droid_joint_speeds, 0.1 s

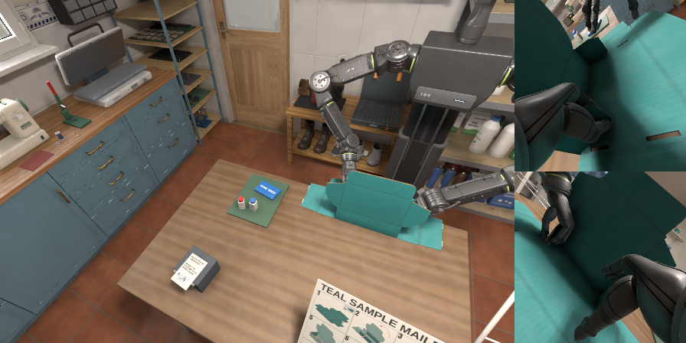R joints 57 62 -113 112 135 37 -64, 445 -202 918, 39 16 -91, 82 39 42, 81, tips 13 -10 103, 17 89 104, 3 89 105, -10 90 102, -24 88 86. L joints 62 21 -105 73 75 -20 -6, 502 -12 864, 1 -6 -100, -45 89 -6, 0, tips 15 -36 102, 14 -45 104, 4 -44 104, -10 -42 101, -21 -43 91. Torso joints 874. Base. Camera 1258 -70 1832, -55 -43 -71, -53 84 -9

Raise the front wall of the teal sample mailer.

[-0.85, -0.56, 0.02, -0.16, -0.79, 1.35, 0.08, 0.00, 0.000, 0.000, 0.000, 0.000, 0.000, 0.000, 0.000, 0.000, 0.000, 0.000, 0.000, 0.000, 0.000, 0.000, 0.000, 0.00, 0.00, 0.00, 0.00, 0.00, 0.00, 0.00, 1.00, 0.000, 0.000, 0.000, 0.000, 0.000, 0.000, 0.000, 0.000, 0.000, 0.000, 0.000, 0.000, 0.000, 0.000, 0.000, 0.000, 0.000, 0.000, 0.00]
